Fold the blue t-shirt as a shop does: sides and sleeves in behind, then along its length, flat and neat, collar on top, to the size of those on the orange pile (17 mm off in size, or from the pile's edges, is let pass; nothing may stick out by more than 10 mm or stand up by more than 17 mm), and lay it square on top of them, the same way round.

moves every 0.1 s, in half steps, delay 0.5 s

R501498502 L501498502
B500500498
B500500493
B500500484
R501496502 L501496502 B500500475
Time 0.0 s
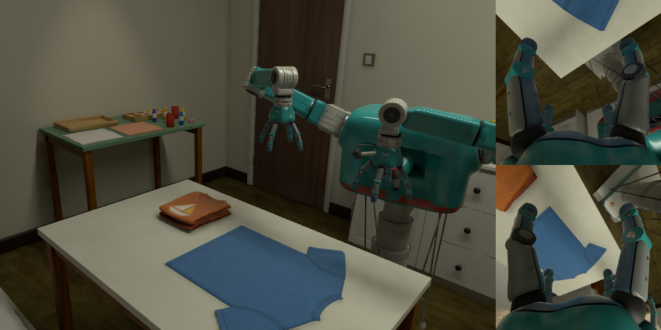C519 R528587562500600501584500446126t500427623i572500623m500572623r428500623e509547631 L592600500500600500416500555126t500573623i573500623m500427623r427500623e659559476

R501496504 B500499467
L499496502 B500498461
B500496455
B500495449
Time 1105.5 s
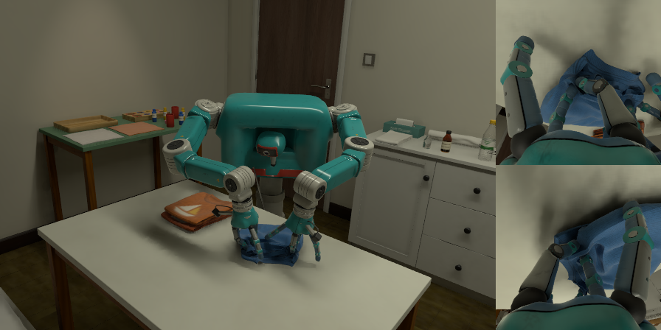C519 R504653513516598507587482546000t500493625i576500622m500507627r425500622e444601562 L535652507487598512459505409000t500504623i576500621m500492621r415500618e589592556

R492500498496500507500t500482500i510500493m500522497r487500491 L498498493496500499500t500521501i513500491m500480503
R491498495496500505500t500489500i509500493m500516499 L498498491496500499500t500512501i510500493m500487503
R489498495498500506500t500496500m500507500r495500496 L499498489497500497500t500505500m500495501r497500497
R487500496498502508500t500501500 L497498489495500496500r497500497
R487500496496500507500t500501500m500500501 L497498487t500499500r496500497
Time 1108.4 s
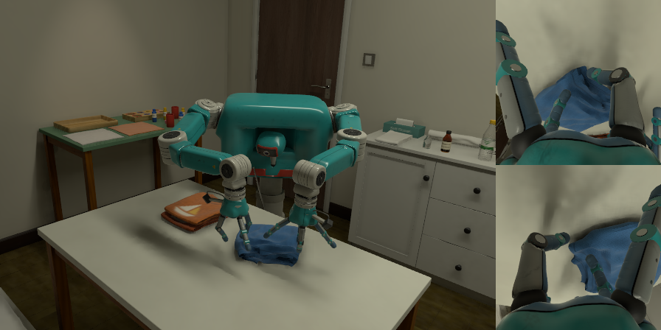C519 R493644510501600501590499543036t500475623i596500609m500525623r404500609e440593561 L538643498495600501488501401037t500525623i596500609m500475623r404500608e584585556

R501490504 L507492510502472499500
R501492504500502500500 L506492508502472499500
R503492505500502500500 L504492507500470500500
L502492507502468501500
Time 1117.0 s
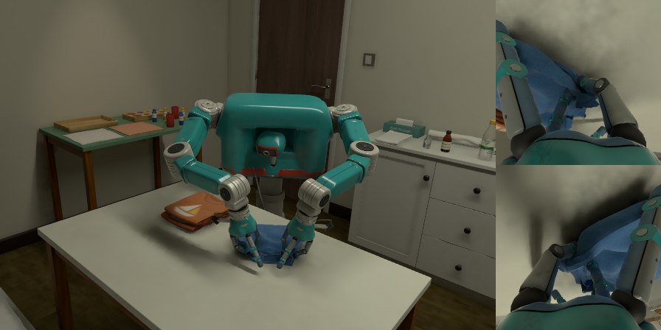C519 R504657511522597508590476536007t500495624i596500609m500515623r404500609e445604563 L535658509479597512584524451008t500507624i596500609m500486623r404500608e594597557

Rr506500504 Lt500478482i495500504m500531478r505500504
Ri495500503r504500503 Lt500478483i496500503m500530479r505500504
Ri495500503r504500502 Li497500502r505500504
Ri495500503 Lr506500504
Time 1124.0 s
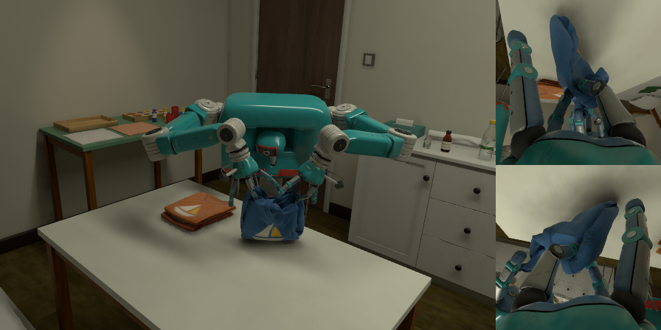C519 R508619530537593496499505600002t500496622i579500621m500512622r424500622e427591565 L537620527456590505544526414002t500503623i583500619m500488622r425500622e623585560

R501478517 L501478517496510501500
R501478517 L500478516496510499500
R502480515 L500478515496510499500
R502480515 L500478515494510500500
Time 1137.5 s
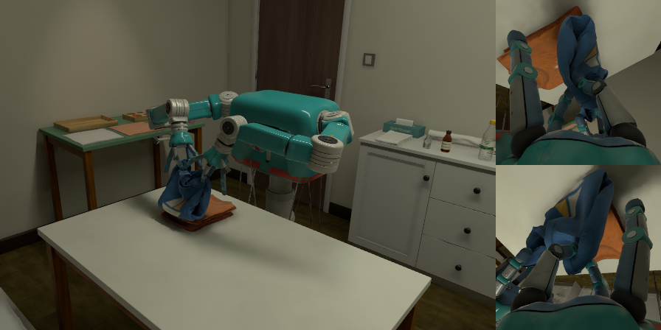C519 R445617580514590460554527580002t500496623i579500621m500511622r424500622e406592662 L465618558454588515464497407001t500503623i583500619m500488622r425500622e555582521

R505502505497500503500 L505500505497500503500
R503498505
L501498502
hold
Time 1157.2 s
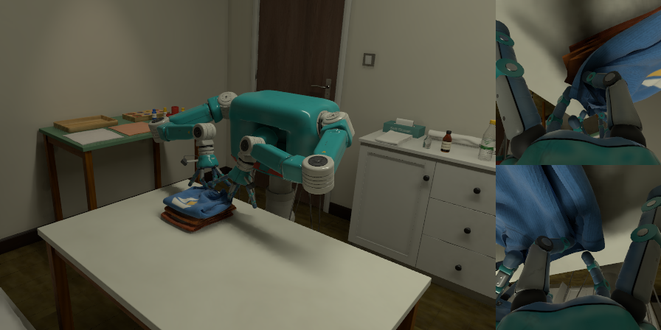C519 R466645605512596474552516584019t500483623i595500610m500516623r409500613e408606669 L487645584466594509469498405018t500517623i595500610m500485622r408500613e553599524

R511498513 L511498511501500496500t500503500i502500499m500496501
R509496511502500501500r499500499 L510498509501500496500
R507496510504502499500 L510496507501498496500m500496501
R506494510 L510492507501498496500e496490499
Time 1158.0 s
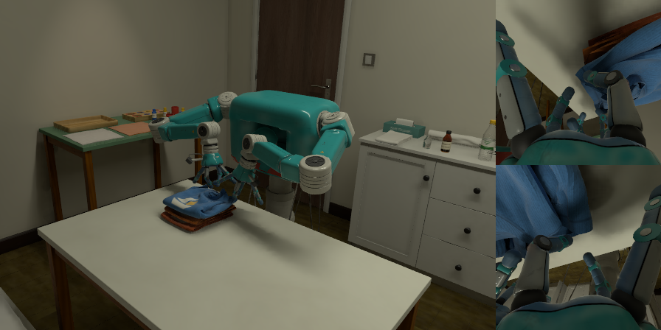C519 R470645611512597479552512584025t500480623i596500609m500520623r404500609e408606668 L492645588472595511469502405024t500519623i596500609m500482623r408500613e551600525

R500478508502504501500 L508478502501498496500
R498476508504504501500 L506478500499498496500
R495472505506510500500 L505472495500494494500
R490468499509518498500e501488490 L502466492501492490500
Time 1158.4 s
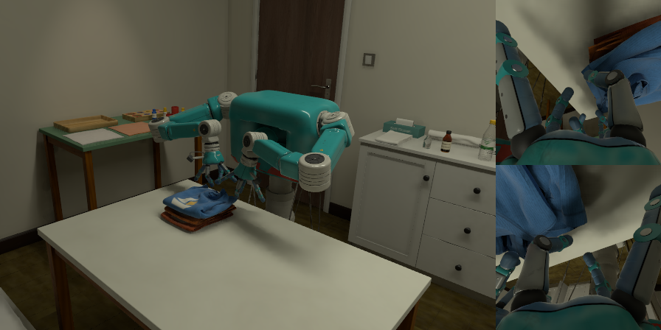C519 R470643612512598482555509583026t500480623i596500609m500520623r405500610e408606667 L494643589475596511471504404025t500519623i595500610m500481623r408500613e550598525

R488468497509522498500 L499466487501490490500
R485468494509522498500 L496468484501490490500
R484468491508520500500 L494468484501490490500
R482470491508520500500 L491468481499490489500
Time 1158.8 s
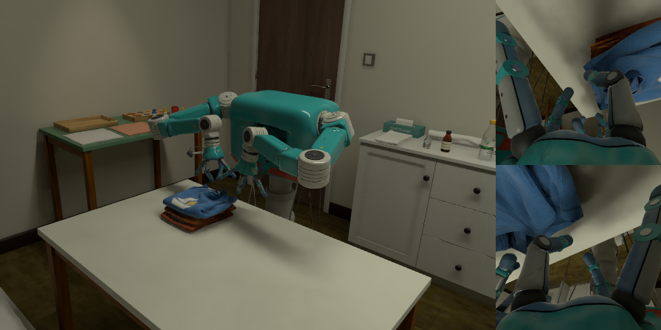C519 R470638614511598483558508581026t500480623i596500609m500520623r405500610e408603666 L495639589478597511474505404026t500519623i595500610m500481623r408500613e549595525

R480470488508522500500e496462493 L487470478499490489500
R476468483508526502500e493448494 L486470477498490491500
R473468478505528504500e495456495 L483468472495490495500
R470470473505528504500 L478470467495492495500
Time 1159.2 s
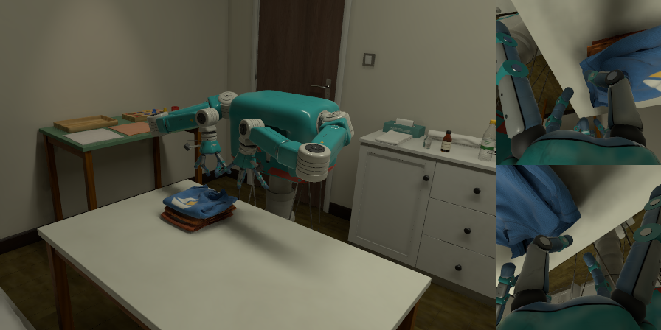C519 R467632613510599489570501571026t500480623i596500608m500520623r405500610e407599664 L495632586485598510482507402026t500519623i595500610m500481623r408500613e548590524

R467472468505528504500 L475472464495492495500
R466476466505528504500e504466487 L475476464495490495500
R468480466505526504500e504460487 L476480466497490495500
R472484467503526503500e506466485 L476486466497492495500
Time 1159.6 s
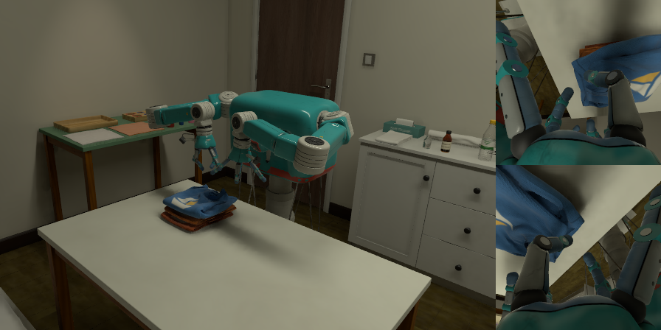C519 R462625610507599493582498558026t500480623i596500608m500520623r405500610e406591662 L492626581491599508490507401026t500519623i595500610m500481623r408500613e547585525

R476488468503526503500 L476488468497494497500
R475490470501524502500 L475490472497494497500
R479494471501522502500 L476492475497494497500
R480494474501520502500 L475492478497496497500
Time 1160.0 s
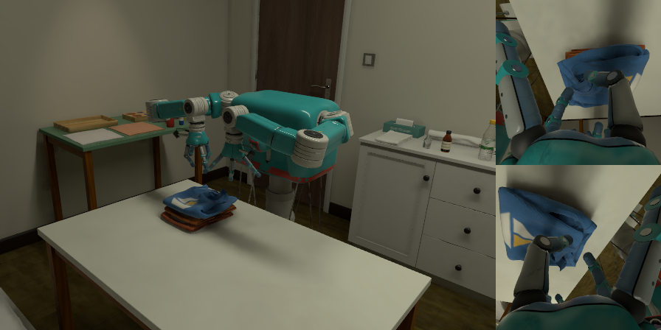C519 R454620603504600496592498539026t500480623i596500608m500520623r405500610e407584660 L486620572495600504497504400026t500519623i595500610m500481623r408500613e545580525

R484494477501516502500 L478494481496496499500
R486496482499514502500 L483496487498496499500
R491496487499512502500 L488496490498498499500
R494496490500508500500 L491498493498498499500
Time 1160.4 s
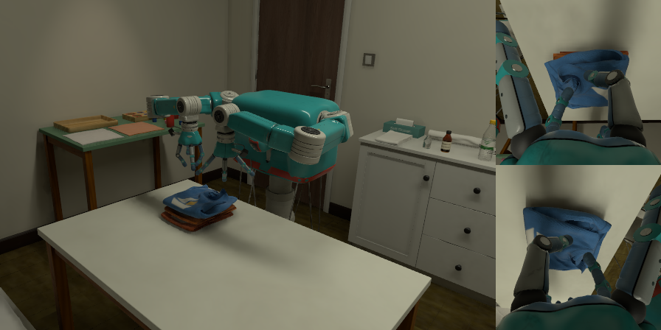C519 R449618596502600499598499521026t500480623i596500608m500520623r405500610e408579657 L481619565498600502502502400026t500519623i595500610m500481623r408500613e543578527

R497496495500504500500 L495498496
hold
hold
hold
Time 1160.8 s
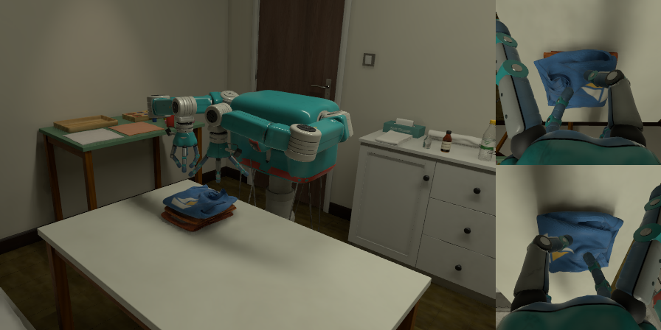C519 R445618591500600499600500508026t500480623i596500608m500520623r405500610e409578654 L476618561500600501505501400026t500519623i595500610m500481623r408500613e540576528

R503498505498502499500t500492500m500508500 L505498505t500509500m500491500
R506498508498506499500t500488500m500512500 L506498508498498501500t500512500m500488500
R507500510497510497500 L507498510497498503500
R507500512495514496500 L509500513496498505500
R508502515493518494500 L512502518495498505500
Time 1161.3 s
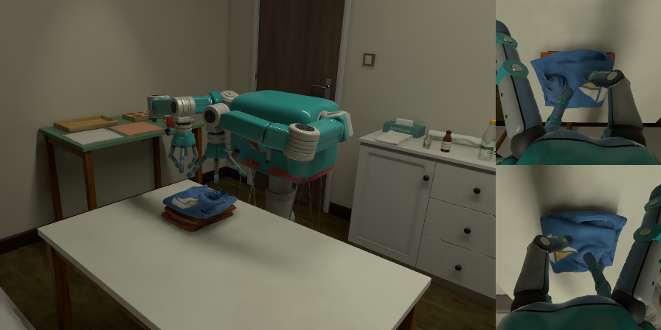C519 R444618589500600500600500506026t500480623i596500608m500520623r405500610e410578653 L475618561500600500506500400026t500519623i595500610m500481623r408500613e539576529

R510504515493520494500 L513502520495496505500
R512504518493522494500 L513502520494496507500
R512506518493522494500 L513504520494496507500
R512506518491522493500 L513506522494494507500
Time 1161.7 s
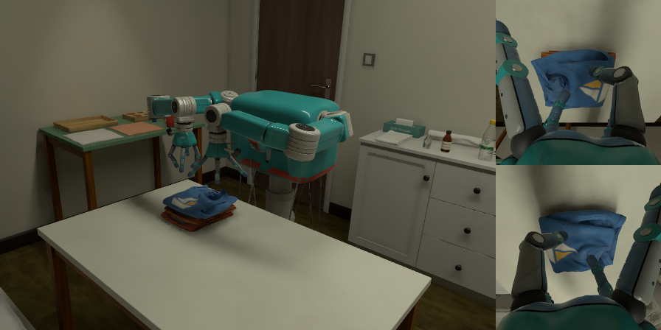C519 R445618590501600499600499503041t500472623i596500608m500527623r405500610e409578654 L476618562499600499507499400042t500528623i595500610m500473623r408500613e540576528

R512506518491524493500 L513506522494494507500
R512506518491524493500 L513506522494496507500
R510508517491524493500 L513508520494496507500
R510508517491524493500 L513508520494496507500
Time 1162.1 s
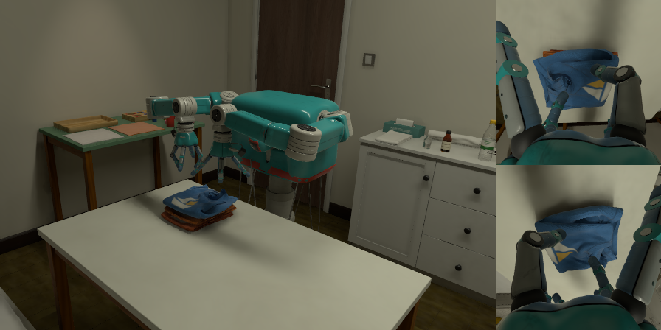C519 R447619594505600493599494486049t500469623i596500608m500531623r405500610e407580659 L478619566495600494509495401049t500531623i595500610m500469623r408500613e541576528

R510508517494524492500 L511508520494496507500
R512508516493522490500 L511510520493494509500
R511510513493522490500 L511510520493494509500
R511510513493520488500 L509510519492496508500
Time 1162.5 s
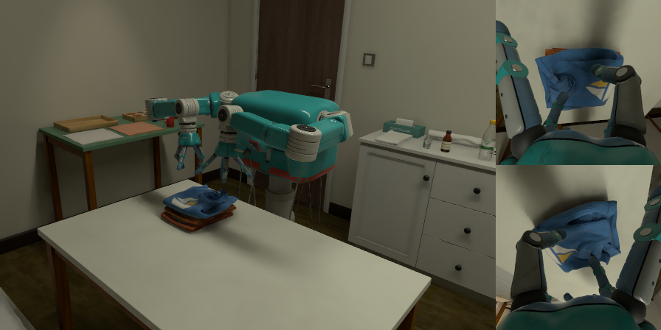C519 R449621597507599486595489471049t500469623i596500608m500531623r405500610e405583664 L480621569490599490513491401049t500531623i595500610m500469623r408500613e540577528

R513510512493520488500 L507512519492496508500
R513512512493520488500 L507514521493494509500
R516514511493520488500 L507516521493494509500
R516514509491522487500 L505516518493494509500
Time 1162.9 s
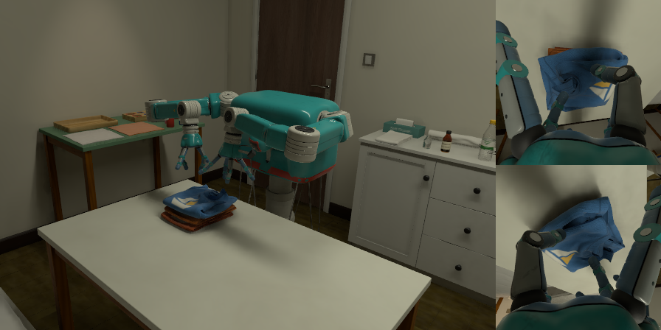C519 R451624600510597478586481453049t500469623i596500608m500531623r405500610e403586670 L483624574484597484518487403049t500531623i595500610m500469623r408500613e540577528

R516514509491522489500 L505516518493496509500
R516512509493520490500 L503516518493496509500
R515512506494518490500 L504516516493496509500e487526511
R513512506494514490500 L502514515494496507500e486548515
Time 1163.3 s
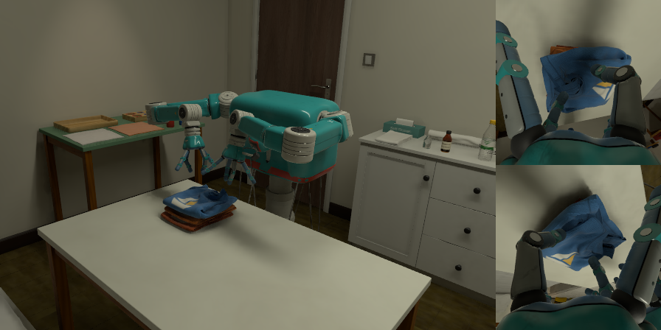C519 R454627602514595471576470441049t500469623i596500608m500531623r405500610e403590675 L484627578479595478523483404049t500531623i595500610m500469623r408500613e537579530

R511510505496512493500 L503512513496496505500e492562512
R507506504497510495500 L502508509496498505500e497550510
R508504502497506495500 L502504507e498528508
R504500501499504498500
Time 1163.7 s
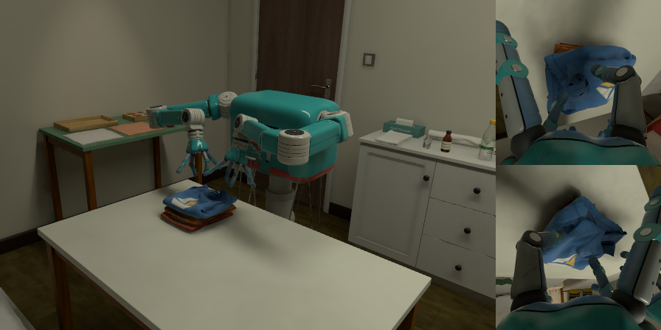C519 R457630604517591462562460432049t500469623i596500608m500531623r405500610e403595679 L485631581474592473528480406049t500531623i595500610m500469623r408500613e534581532

hold
hold
hold
R501498502
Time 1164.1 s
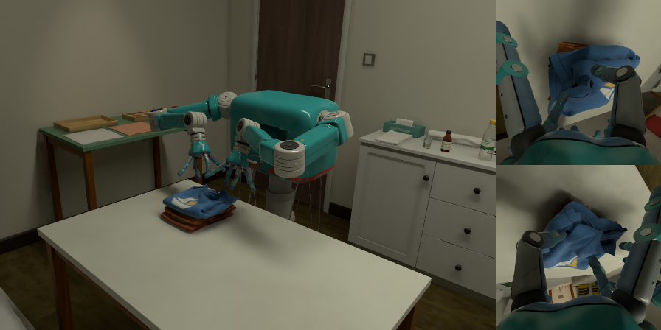C519 R459633604518589458552455428049t500469623i596500608m500531623r405500610e403599682 L485634584470590469531478407049t500531623i595500610m500469623r408500613e532592535

L500498500
L497500497498500499500
L493502496497502497500
L491504495495504495500
L490506493494506492500
L490508493493508490500
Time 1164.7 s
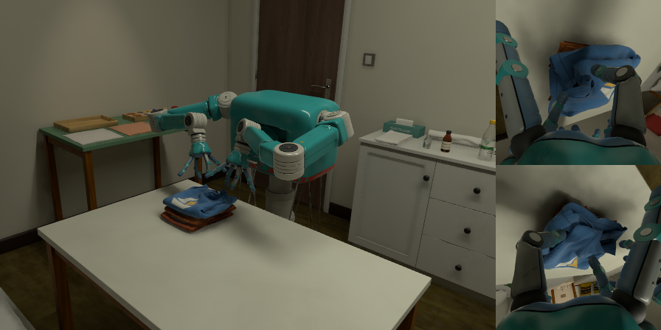C519 R459633604518588457551454427049t500469623i596500608m500531623r405500610e403599682 L485634584470590469531478407049t500531623i595500610m500469623r408500613e532593535

L490510493493508490500
L491510493493508490500
L493512496494508492500
L495512496
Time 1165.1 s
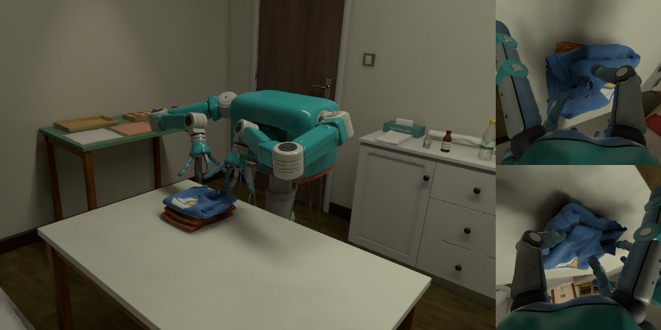C519 R459633605518588457551454427049t500469623i596500608m500531623r405500610e403599682 L484635583471590467529475408049t500531623i595500610m500469623r408500613e531593536

L499512498
L501512498
L498512499
L500510500
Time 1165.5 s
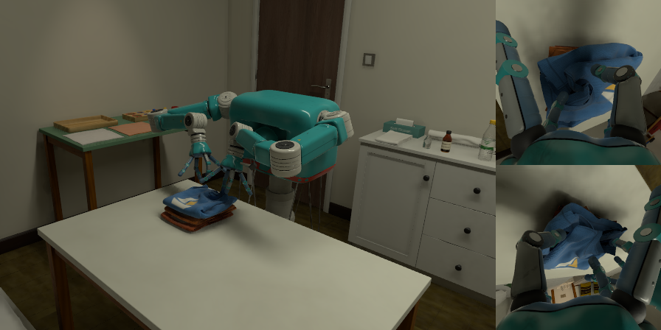C519 R459633605518588457551454427049t500469623i596500608m500531623r405500610e403599682 L481638581477590463521468408049t500531623i595500610m500469623r408500613e529592537

L502508501
L502506501
hold
hold
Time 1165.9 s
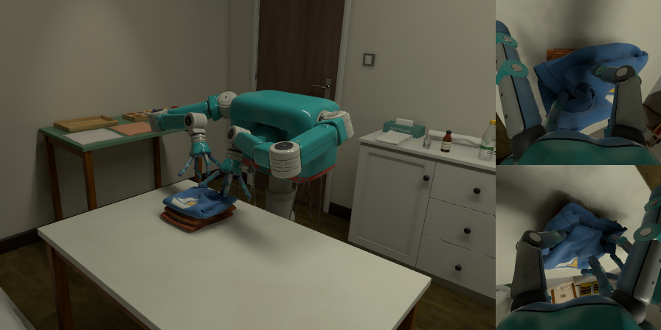C519 R459633605518588457551454427049t500469623i596500608m500531623r405500610e403599682 L481641580477590463519467408049t500531623i595500610m500469623r408500613e529593538

Lm500499500
hold
hold
hold
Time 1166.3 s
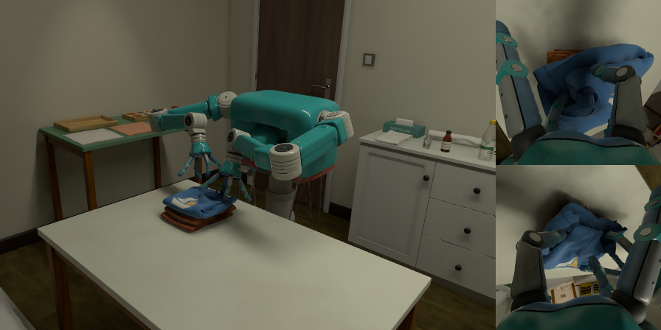C519 R459633605518588457551454427049t500469623i596500608m500531623r405500610e403599682 L480644580477590463519467408049t500531623i595500610m500469623r408500613e530594538

L501500502
L501500502498500499500
L503500505
L503498505
L505498505
L506498508
L506498510
L504498509m500499500
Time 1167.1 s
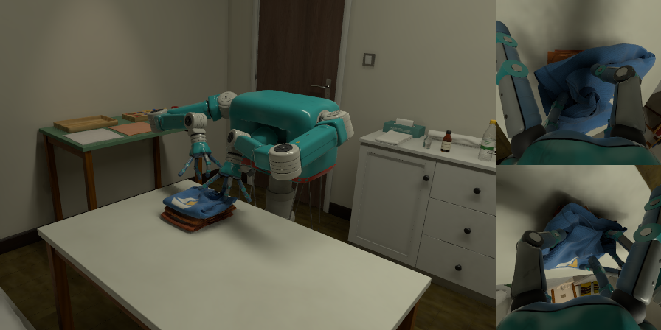C519 R459633605518588457551454427049t500469623i596500608m500531623r405500610e403599682 L480644581477590462519466408050t500531623i595500610m500468623r408500613e529595538

L504498509
L506498510
L506498508
L504498507
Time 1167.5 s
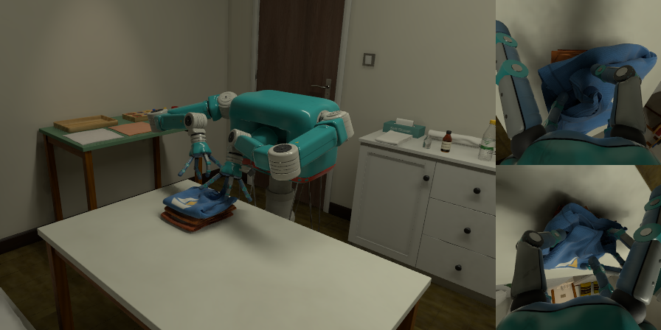C519 R459633605518588457551454427049t500469623i596500608m500531623r405500610e403599682 L481644582477590462519466408050t500531623i595500610m500468623r408500613e529595538

L504498507
hold
L503498503
hold
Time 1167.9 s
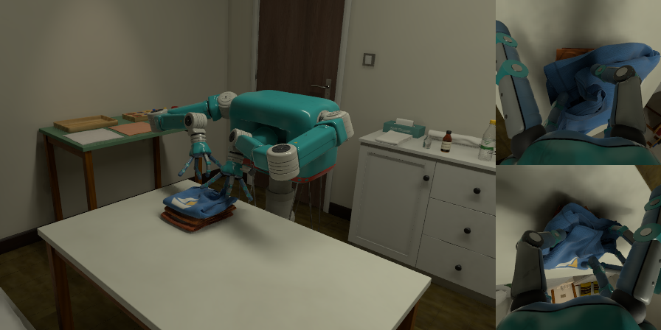C519 R459633605518588457551454427049t500469623i596500608m500531623r405500610e403599682 L482644584477590462519466408049t500531623i595500610m500469623r408500613e528595539

L501498502
hold
Lm500498501
hold
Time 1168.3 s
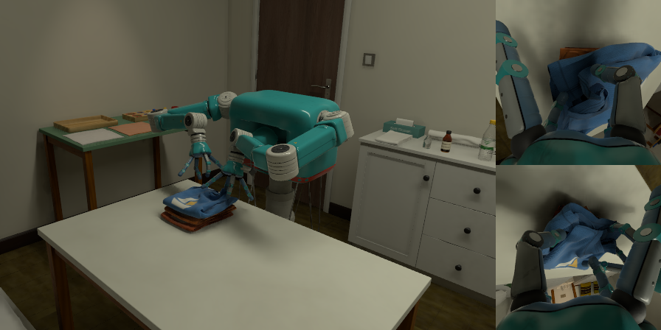C519 R459633605518588457551454427049t500469623i596500608m500531623r405500610e403599682 L483644585477590462519466408049t500531623i595500610m500469623r408500613e527596540

R500496500500498500500 L501494502
R498494499498494501500 L502492501
R496492501498492501500 L500488500
R496490501499490502500 L500484500
R494488500499486504500 L502480501m500501499
R492488500496484505500 L502478499502502501500
R490486499497484503500 L503476497e502478492
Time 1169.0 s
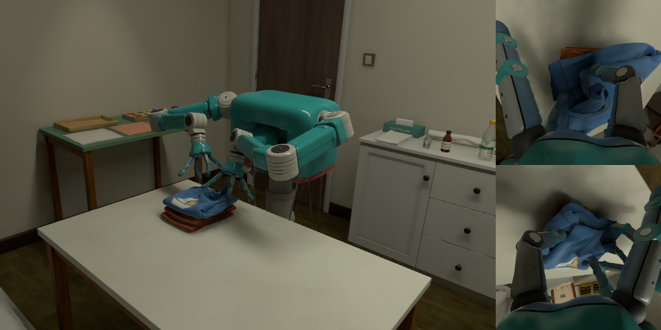C519 R459633604519588457551454427049t500469623i596500608m500531623r405500610e403599682 L483644585477590462519466408050t500531623i595500610m500468623r408500613e527596540

R488486499497482503500 L504474495503502503500e505468489
R488486499496482505500 L504472493511504505500
R490486499498482506500 L505472489519506507500
R492486500498482506500 L505474483521506508500
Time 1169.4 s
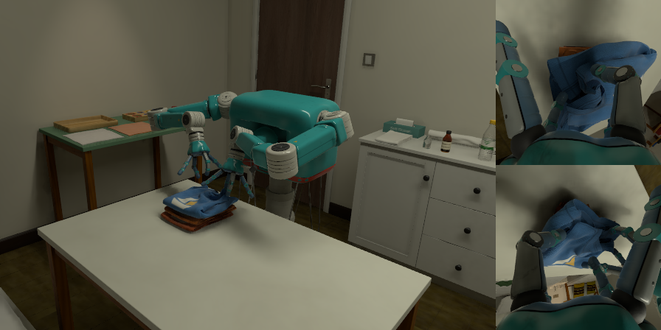C519 R458631604521588458558454433049t500469623i596500608m500531623r405500610e403598683 L483641585477590462519466408051t500531623i595500610m500467624r408500613e527594540

R490486499497482503500 L503472476521506508500
R488486499497482503500 L504470472523508508500
R490484499496482505500 L505470466522508510500
R492486500498482506500 L506474464520506510500
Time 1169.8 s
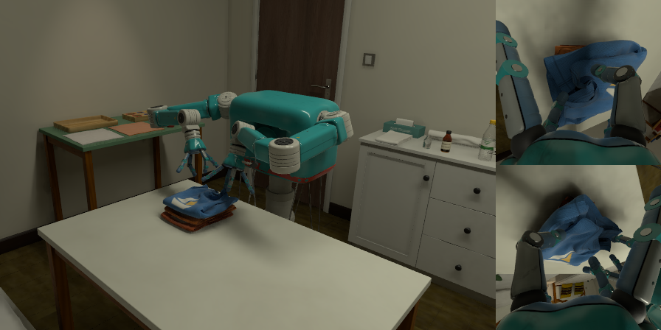C519 R455629604523588458568454442049t500469623i596500608m500531623r405500610e402595685 L483636583475591467518470406049t500531623i595500610m500469623r408500613e530589536

R492488500499484504500 L503476466519506507500
R492488500497488503500 L502478469517506507500
R492490500497490503500 L504480472513504506500
R496492501499490502500 L502484478509504505500
